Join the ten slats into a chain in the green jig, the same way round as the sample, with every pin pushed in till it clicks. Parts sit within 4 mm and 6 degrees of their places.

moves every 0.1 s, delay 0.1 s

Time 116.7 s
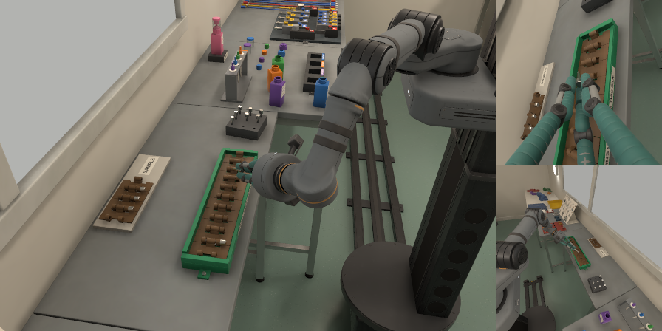C536 R501664458450544574586514550010e560587436

R508509452502476521500
R510508454499476520500
R511509456497475519500
R510512459495475518500
R508516464494477515500
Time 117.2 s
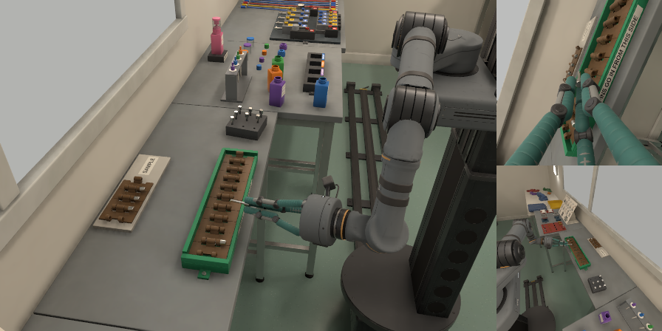C536 R506669433411514543545539581010e580605426

R503517476495484510500
R499515488497491506500
R498509496499496502500
hold
hold
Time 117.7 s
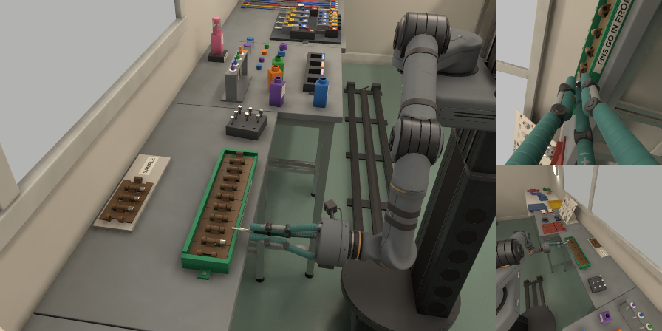C536 R508676421402499518515550585010e586622429

R500500500
hold
R499501500
R497504501
R494506502
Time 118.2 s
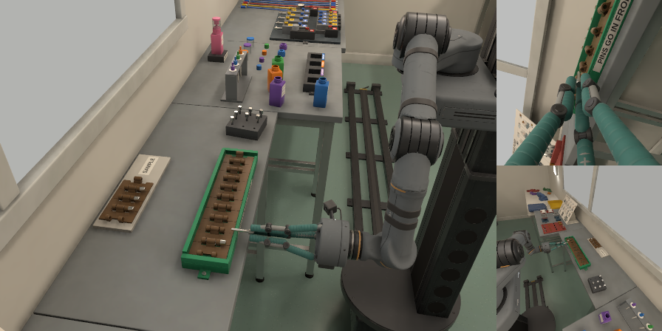C536 R507676421402500518515550585010e586621429

R493505502
R493503502
R494501501
R495500501
R495500501
